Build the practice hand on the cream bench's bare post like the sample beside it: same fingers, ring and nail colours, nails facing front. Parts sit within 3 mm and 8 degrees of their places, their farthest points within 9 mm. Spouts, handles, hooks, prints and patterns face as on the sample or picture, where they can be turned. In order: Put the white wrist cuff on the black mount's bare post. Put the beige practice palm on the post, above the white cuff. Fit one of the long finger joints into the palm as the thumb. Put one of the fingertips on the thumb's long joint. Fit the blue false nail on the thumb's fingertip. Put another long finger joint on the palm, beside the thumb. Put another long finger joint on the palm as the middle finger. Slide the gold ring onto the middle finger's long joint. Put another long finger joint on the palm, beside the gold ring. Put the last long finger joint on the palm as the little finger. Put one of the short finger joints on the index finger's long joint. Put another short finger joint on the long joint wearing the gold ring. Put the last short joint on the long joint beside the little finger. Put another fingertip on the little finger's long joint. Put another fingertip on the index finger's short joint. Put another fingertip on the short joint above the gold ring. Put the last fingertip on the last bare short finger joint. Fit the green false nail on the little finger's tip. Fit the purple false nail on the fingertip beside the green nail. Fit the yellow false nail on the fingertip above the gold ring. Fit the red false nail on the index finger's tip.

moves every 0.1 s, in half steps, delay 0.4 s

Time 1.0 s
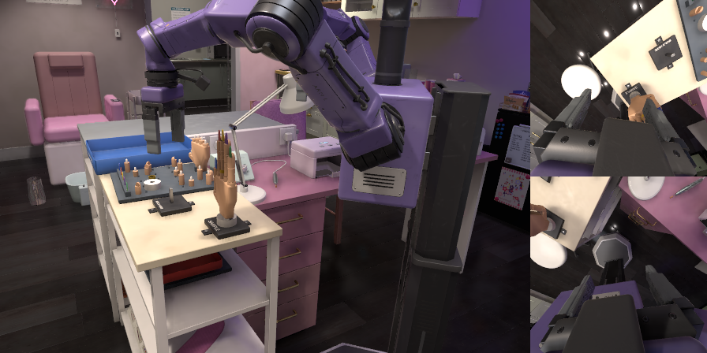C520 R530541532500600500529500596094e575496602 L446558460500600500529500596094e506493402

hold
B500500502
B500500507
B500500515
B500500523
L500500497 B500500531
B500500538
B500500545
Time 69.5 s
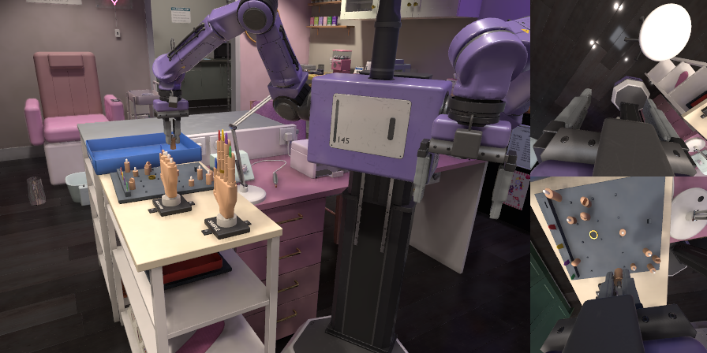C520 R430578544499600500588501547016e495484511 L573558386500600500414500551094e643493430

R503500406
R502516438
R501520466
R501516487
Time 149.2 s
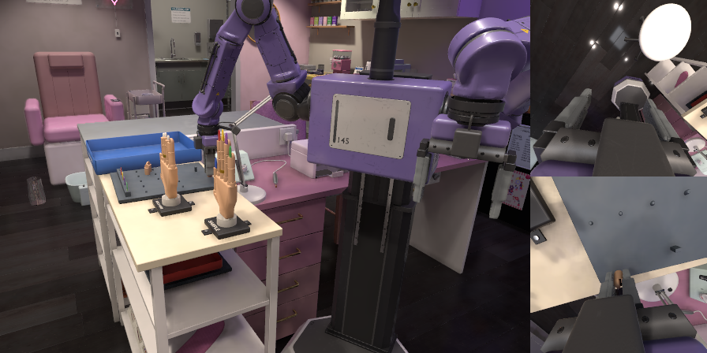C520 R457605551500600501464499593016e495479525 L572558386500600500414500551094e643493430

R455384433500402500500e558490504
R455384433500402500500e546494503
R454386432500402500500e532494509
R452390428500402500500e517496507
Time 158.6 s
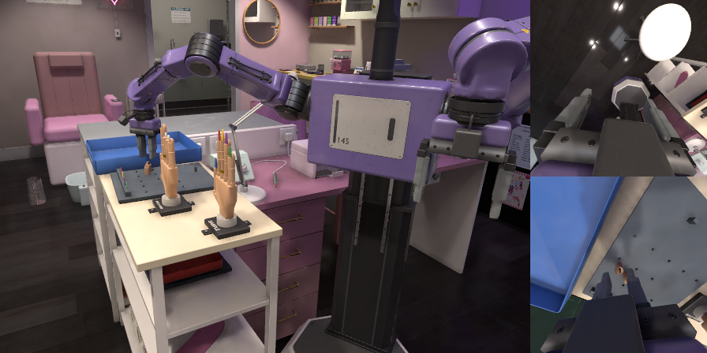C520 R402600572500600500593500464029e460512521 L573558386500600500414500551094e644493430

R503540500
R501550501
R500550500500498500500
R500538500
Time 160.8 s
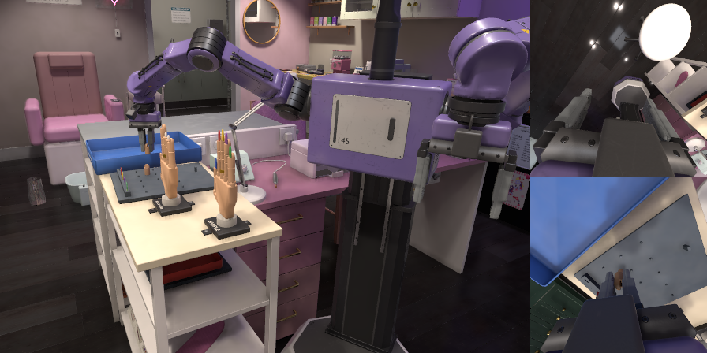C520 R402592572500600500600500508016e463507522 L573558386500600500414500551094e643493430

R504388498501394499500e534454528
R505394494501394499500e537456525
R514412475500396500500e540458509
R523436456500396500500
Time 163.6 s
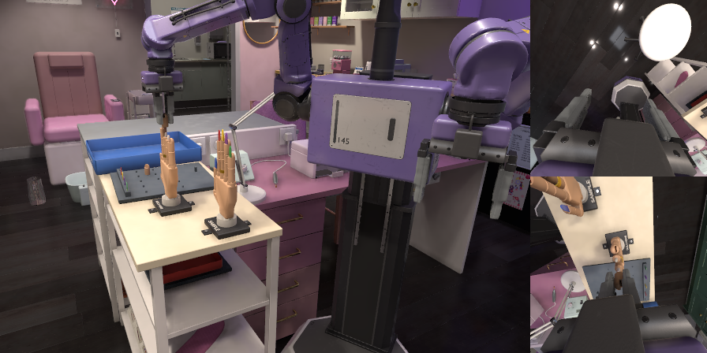C520 R435555507500600500412501452016e515478513 L573558386500600500414500551094e644493430

R500524506
R500528503
R500528500
R500528500
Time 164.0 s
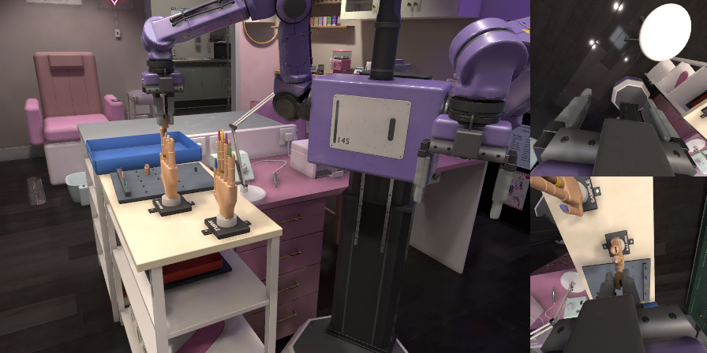C520 R435556507500600500412500452016e515478513 L573558386500600500414500551094e644493430

R501530499
R501538499500500500500
R499542499
R499544499
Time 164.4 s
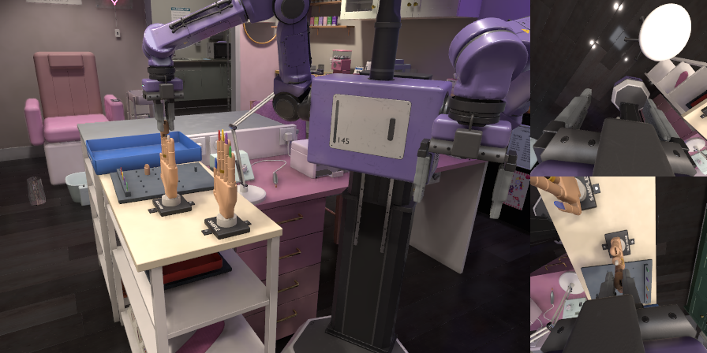C520 R435560508500600500412500452016e514478513 L573558386500600500414500551094e644493430

R497542500
hold
R497528500
R497516500
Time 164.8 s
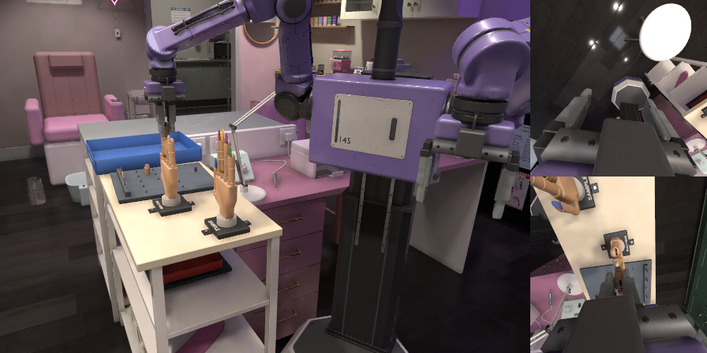C520 R435561507498600500412498452016e514478512 L574558386500600500414500551094e644493430

R497508500
R497500500
R497498500
hold
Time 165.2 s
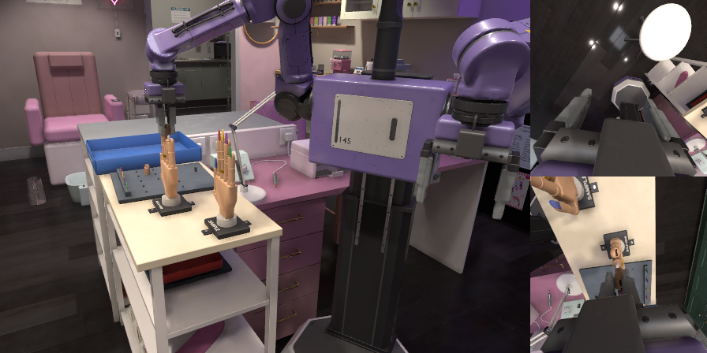C520 R435562507498600500412498452016e513478512 L574558386500600500414500551094e644493430

hold
hold
R500498500500500500513
hold
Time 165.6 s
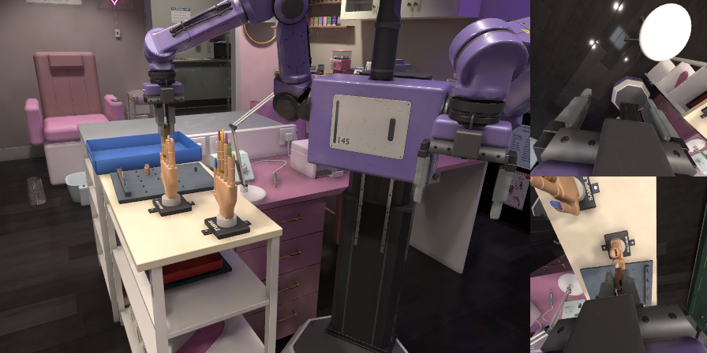C520 R435562507500600500412500452016e514478513 L573558386500600500414500551094e644493430

hold
hold
R500498500
R500486500e507500495
R497470503
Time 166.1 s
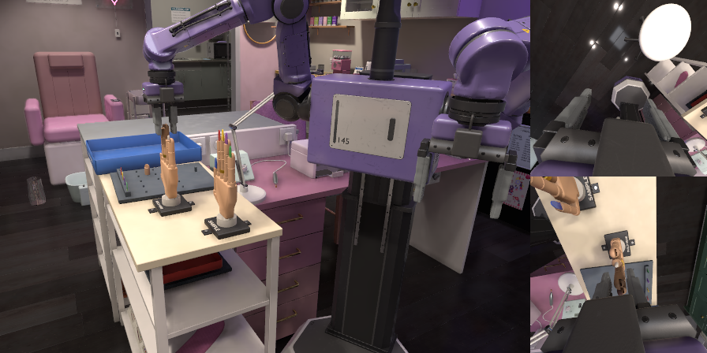C520 R435562507500600500412500452029e513478513 L573558386500600500414500551094e643493430

R491450516500494500500
R482442535500488500500
R464456564500480500500e477494525
R451482588500474500500e459504507
R444520602500470500500e440512498
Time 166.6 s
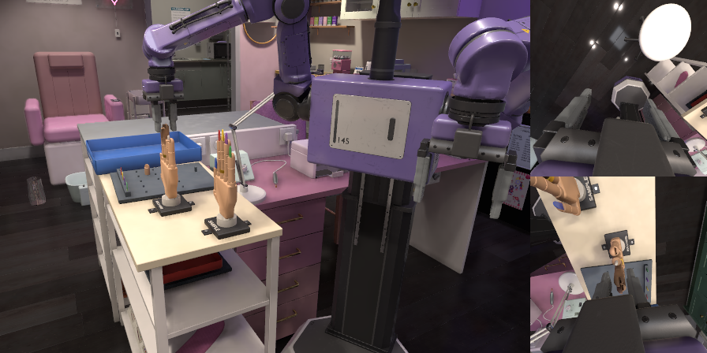C520 R435559507500600500412500452029e514478513 L573558386500600500414500551094e644493430

R442550604500468500500e428514506
R444574600501468501500
R446590599501468501500
R448598598501468501500
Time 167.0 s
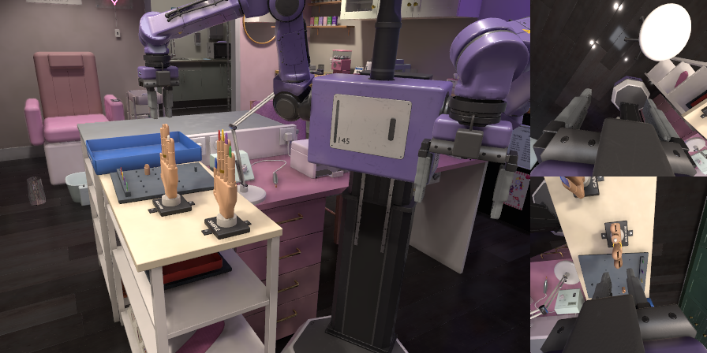C520 R429553517500600500418500443029e512477516 L573558386500600500414500551094e644493430

R449602596501468501500
R447602595501468501500e407532554
R449604594501468501500e408540555
R449604594500466503500e409546561
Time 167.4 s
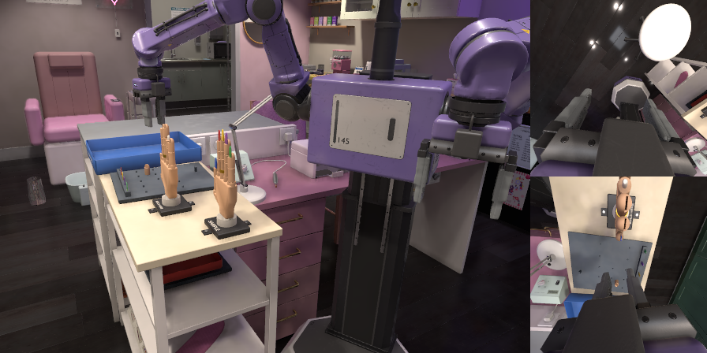C520 R420564533501600500429500430029e499479519 L573558386500600500414500551094e644493430

R450602592500468503500e414550573
R453598586500470503500
R459592573501474501500
R472576553501482501500
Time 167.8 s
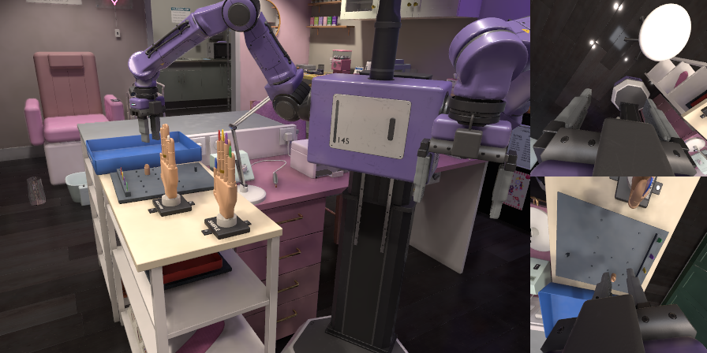C520 R412580548501600500442501418029e485484527 L573558386500600500414500551094e644493430

R482554532501488501500
R491532516
hold
hold
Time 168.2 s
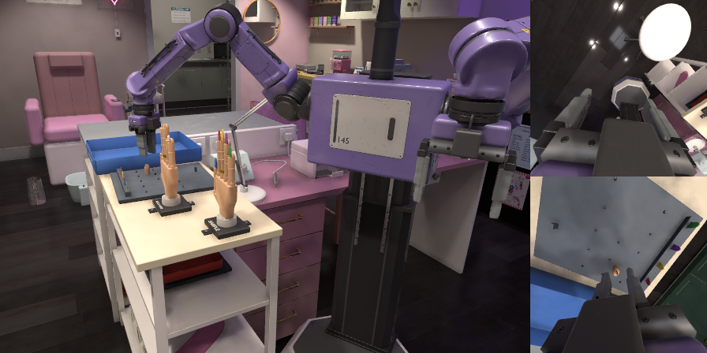C520 R405595561501600500456500410029e472492538 L573558386500600500414500551094e644493430

hold
hold
R500510497499500499500
R500520497
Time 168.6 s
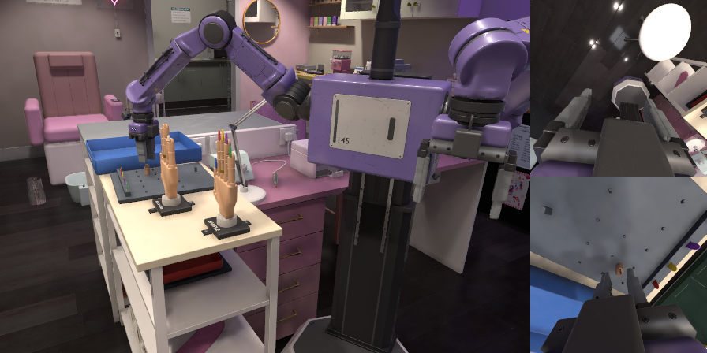C520 R403600564500600501460500409029e467496542 L573558386500600500414500551094e644493430

R500538497
R500550497
R499548499499498501500
R500538500
R500522500
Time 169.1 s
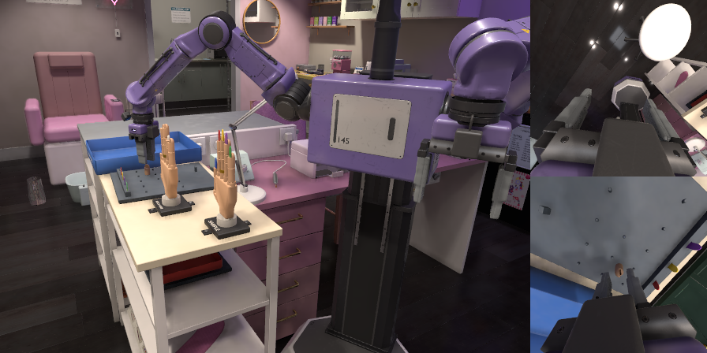C520 R403602564500600500460500409029e467497542 L573558386500600500414500551094e644493430

R503510500500500500500
hold
hold
R500500500
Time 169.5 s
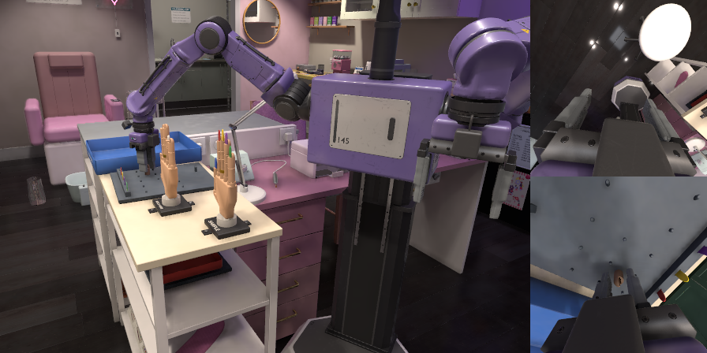C520 R403609564500600500460500408029e464500544 L572558386500600500414500551094e644493430

R500500500500500500471
hold
R500500500
hold
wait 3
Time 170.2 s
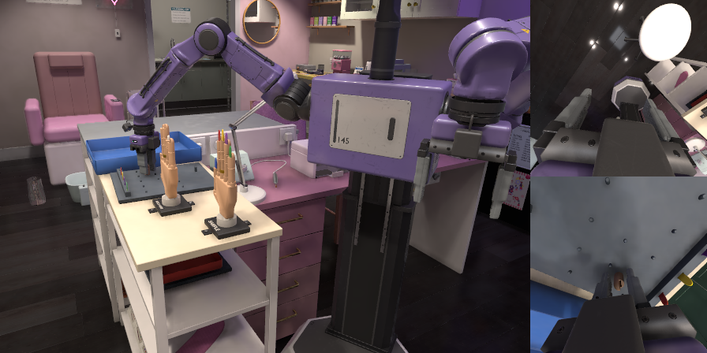C520 R403610564500600500460500408029e464501544 L573558386500600500414500551094e644493430

hold
R500494500
R500486500
R504464493500502500500
R510440482500506500500e530466476
R521416465500512500500e546450460
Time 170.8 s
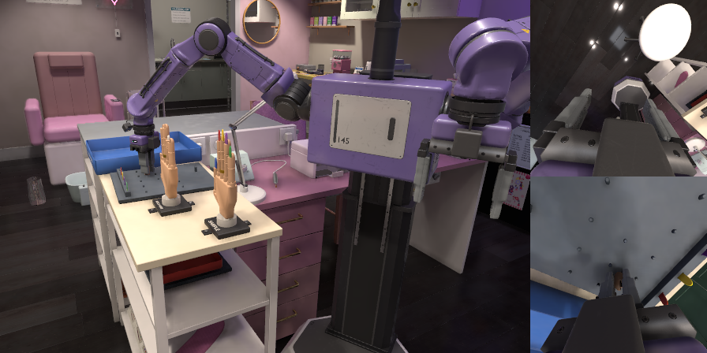C520 R403610563500600500460500408016e464501544 L573558386500600500414500551094e644493430

R532400446500518500500
R540392428500522500500
R546390418500526500500
R550390413500528497500
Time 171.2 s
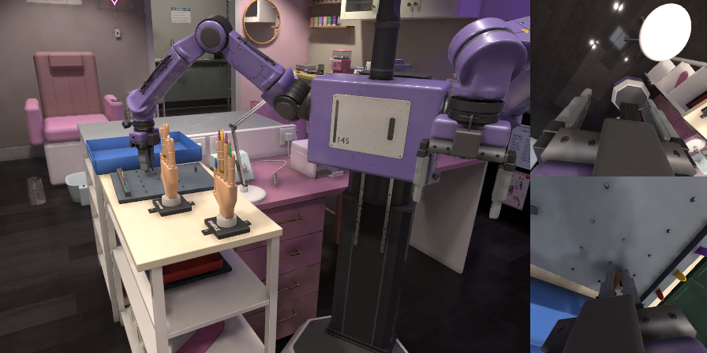C520 R404606563500600499459500409016e466498543 L572558386500600500414500551094e644493430

R550390411500528497500e591452437
R551390409500528497500e591460439
R551392409499528499500e593466444
R551392409499528499500e593472446
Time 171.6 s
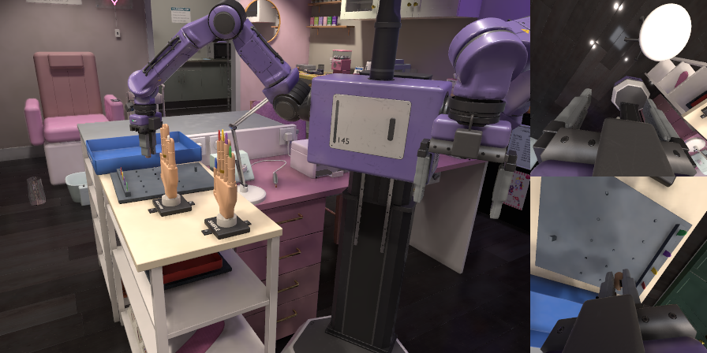C520 R409590553499600500450499414016e476488534 L573558386500600500414500551094e643493430

R552392412499528499500e590486435
R551392409500528497500e587494438
R553398408500528497500e583498448
R554412401500528497500e580498458
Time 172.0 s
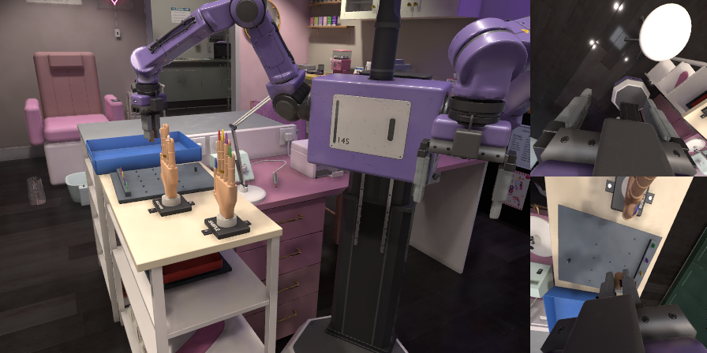C520 R417573539499600500437500422016e491481525 L573558386500600500414500551094e643493430

R559432395499528499500e576502463
R559462395499528499500e568504469
R555498402499526499500e555508471
R544528421499524499500
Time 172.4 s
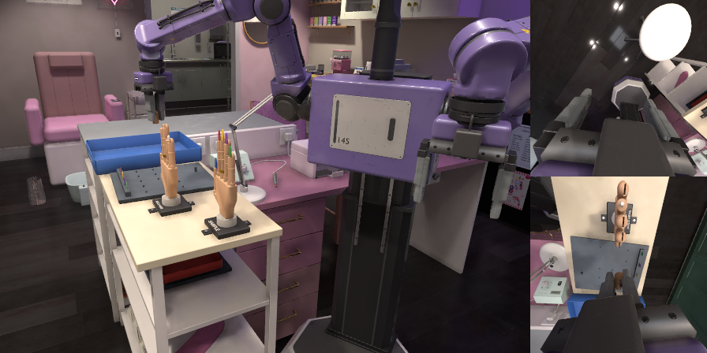C520 R425556525499600500426499433016e505479515 L573558386500600500414500551094e643493430

R528550447499518499500
R514552472500512500500
R506542490
R503526497
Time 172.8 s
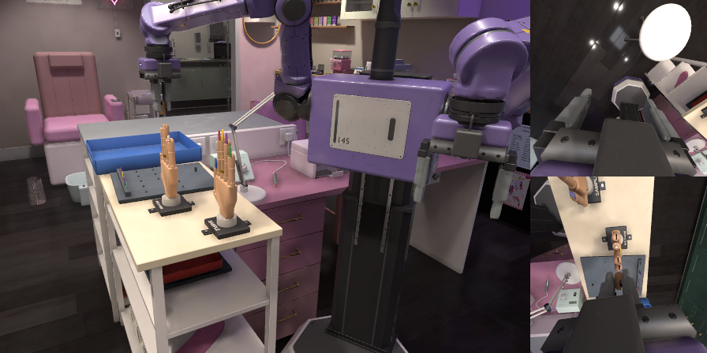C520 R434548509499600500416499445016e517479510 L573558386500600500414500551094e643493430

hold
hold
hold
hold
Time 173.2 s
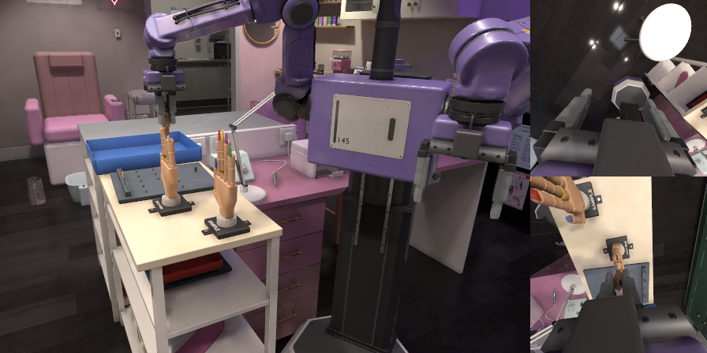C520 R437555502500600500412499452016e519481506 L573558386500600500414500551094e644493430

R501508499501502499500
R504516498
R505524497
R504526498
R500528500
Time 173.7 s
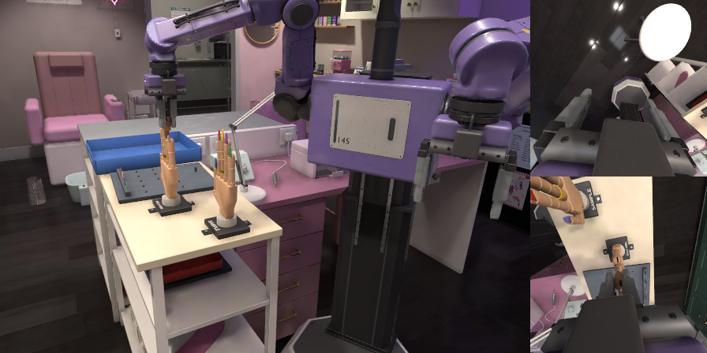C520 R437557502499600500412499452016e519481506 L573558386500600500414500551094e644493430

R499528501
R497532503e488508489
R497538503e487510488
R496542504500500497500e487510488
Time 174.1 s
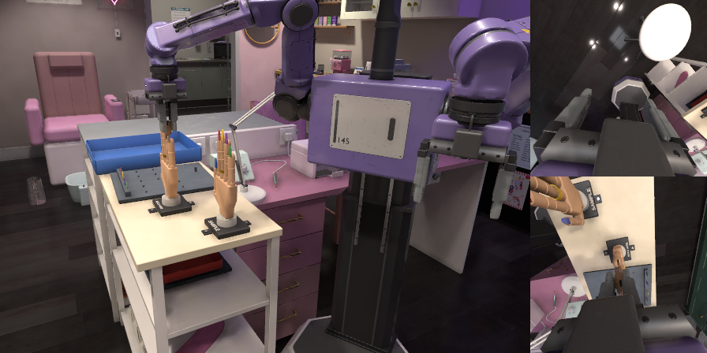C520 R438559502500600500412500453016e519482505 L573558386500600500414500551094e644493430

R496544504
R496544504
R495540503
R493528502
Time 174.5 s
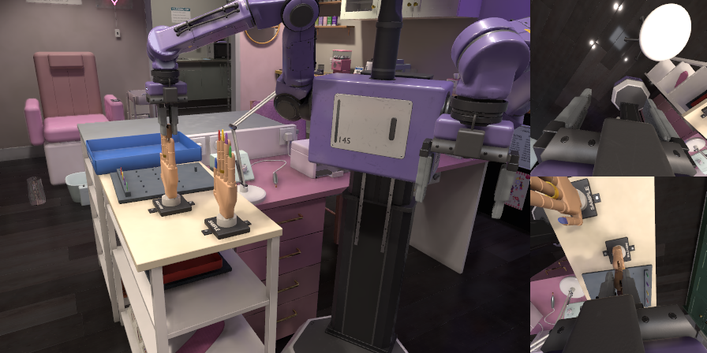C520 R438561502499600500412499453016e518482504 L573558386500600500414500551094e644493430

R494518500
R494508500
R496502502
R496500502
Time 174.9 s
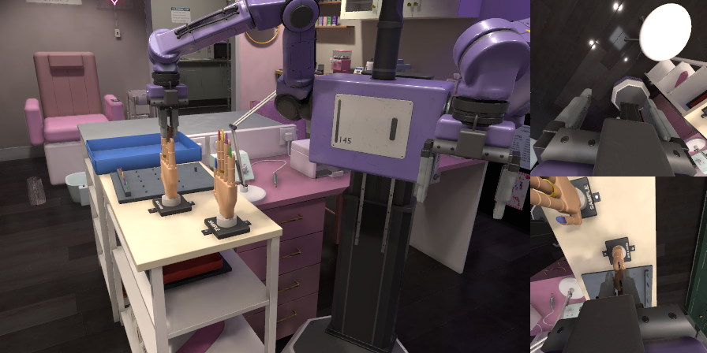C520 R438563502499600500412499453016e517483504 L574558386500600500414500551094e644493430

hold
hold
hold
R499500501500500500511
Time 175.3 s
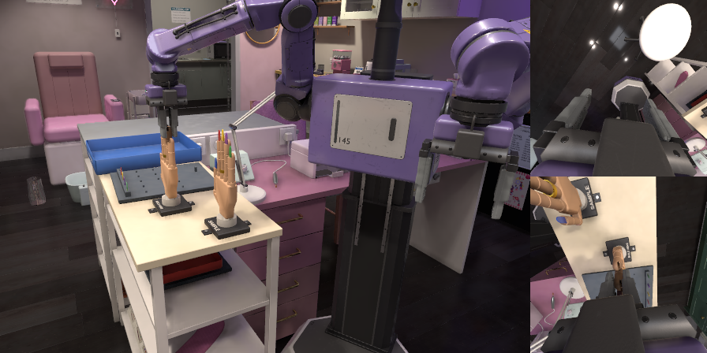C520 R438563502500600500412500453016e517483504 L573558386500600500414500551094e644493430

hold
hold
hold
R500496500
R500484500
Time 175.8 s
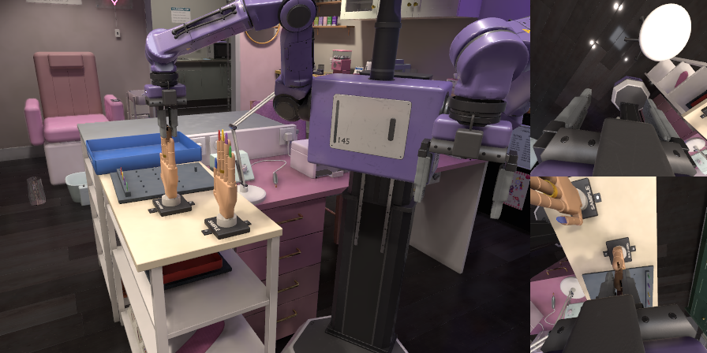C520 R438563502501600500412501453025e517482504 L573558386500600500414500551094e644493430

R499466501
R497438500e513492512
R495414503e511488518
R478412510500502500500
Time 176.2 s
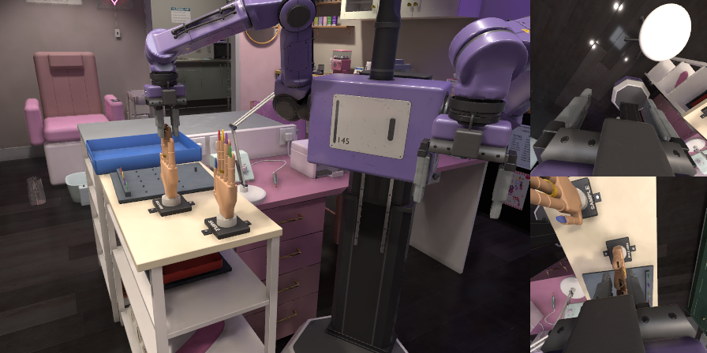C520 R438563502501600500412501453027e517482504 L573558386500600500414500551094e643493430

R460428518
R438474528
R423520533500502500500
R420566533e416520495
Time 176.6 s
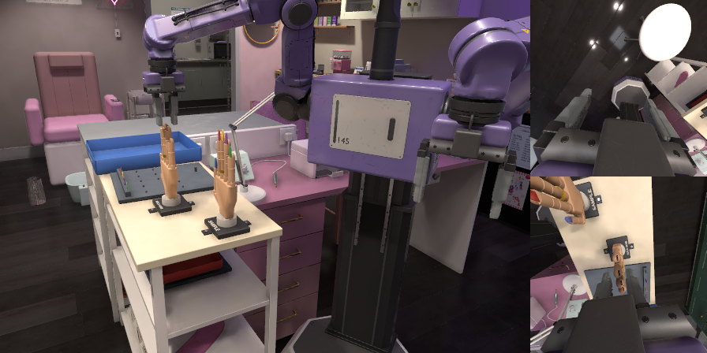C520 R437553503501600500412500453027e519481506 L573558386500600500414500551094e643493430

R427596531500504500487
R432612528
R436620526501504501500
R436622526e413546490
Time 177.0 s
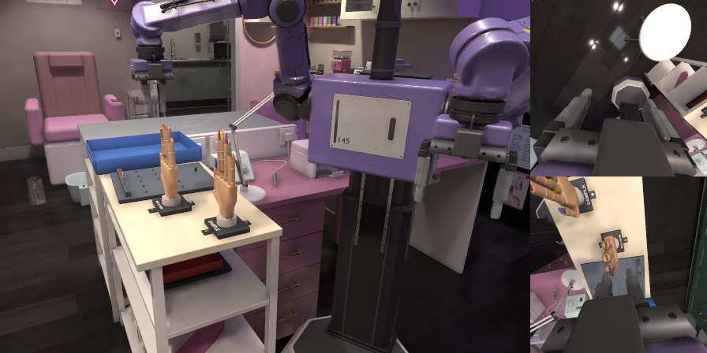C520 R428549506501600500411501454027e512480510 L573558386500600500414500551094e644493430

R437624529e413554490
R437624529500502503500e412560494
R438624528e412564499
R443618525500504503500e419564503
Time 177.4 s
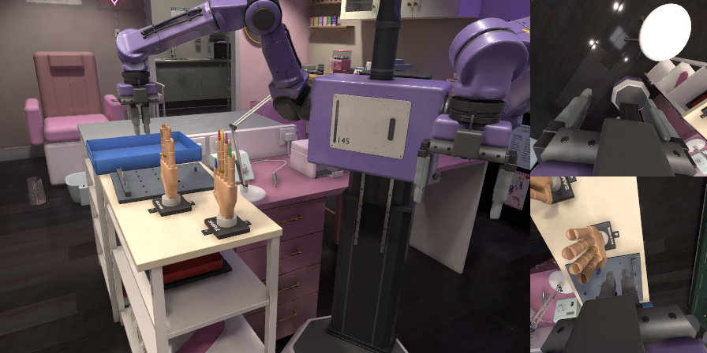C520 R417566511501600500410501456014e498485508 L573558386500600500414500551094e644493430

R450608523e428562506
R464584516e448550504
R478560510e466534502
Re482520500
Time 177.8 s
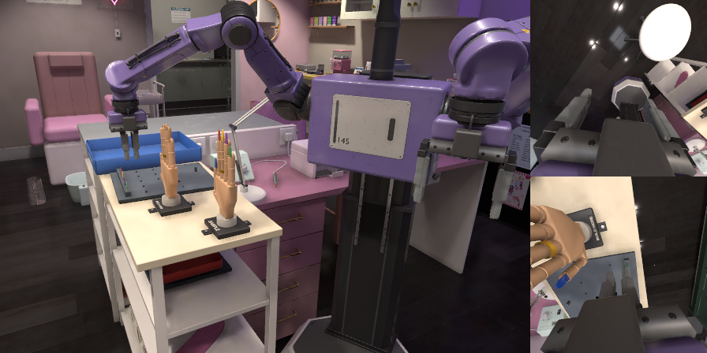C520 R407585515501600500410501457014e484493507 L573558386500600500414500551094e644493430

R499516501
hold
hold
hold
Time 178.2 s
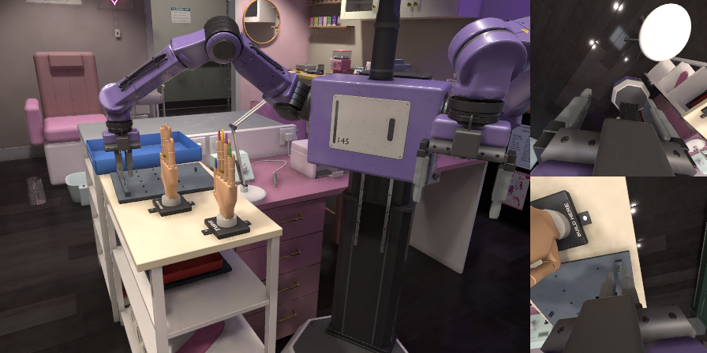C520 R401598518501600500409501458014e474502508 L572558386500600500414500551094e644493430

hold
R500506500
R500514500
R500526500
R500534500
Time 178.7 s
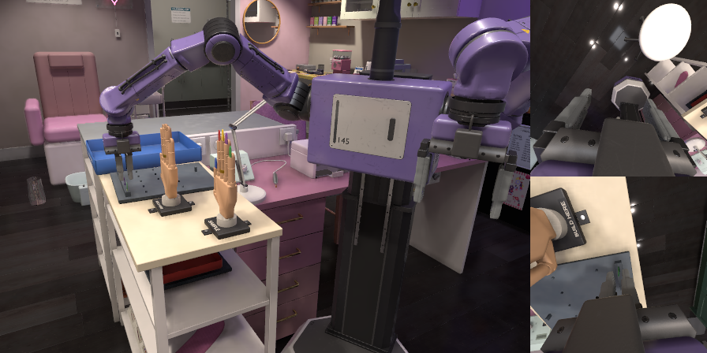C520 R401599518500600500409500458014e473503508 L573558386500600500414500551094e644493430

R501532501
R500524500
hold
R500506500
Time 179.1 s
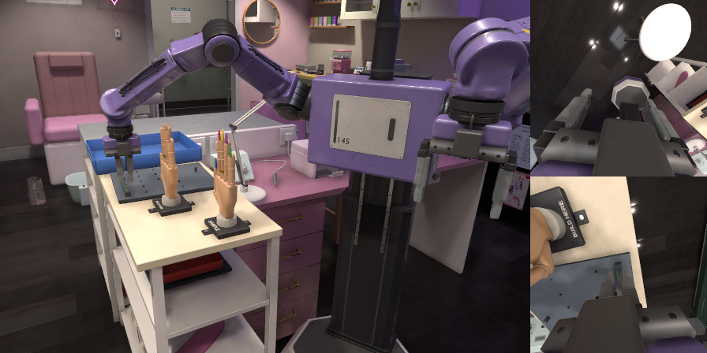C520 R401602518500600500409500458014e472504508 L573558386500600500414500551094e644493430

hold
hold
R500500500499500499496
hold
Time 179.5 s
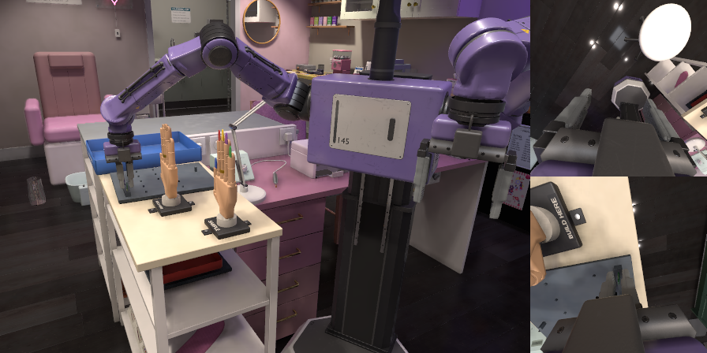C520 R401605518500600500409500458014e471506508 L573558386500600500414500551094e644493430

R500500500500500500497
hold
R501500501500500500497
hold
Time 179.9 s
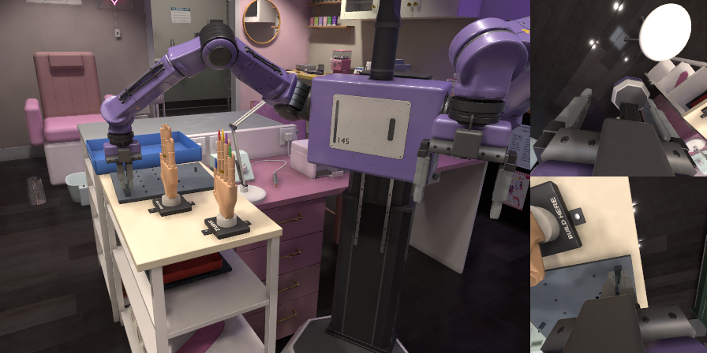C520 R401606518501600500409501458010e471506508 L573558386500600500414500551094e644493430

R500498500
R500492500
R500484500
R500460500
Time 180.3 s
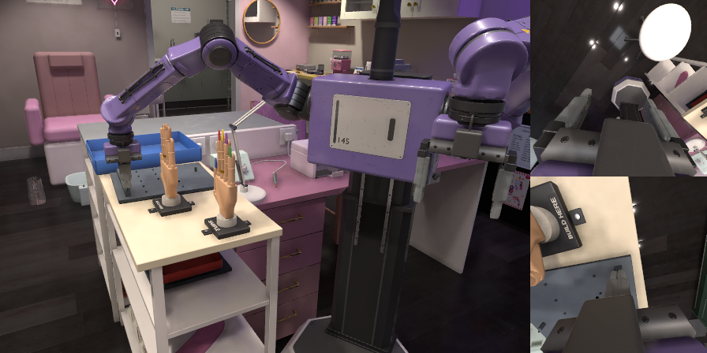C520 R401606518501600500409500458001e471506508 L573558386500600500414500551094e644493430

R503438500e523472499
R511410494e538458496
R522392487500498500500e552448496
R540382479e569438495
R555380471500498500500e580436494
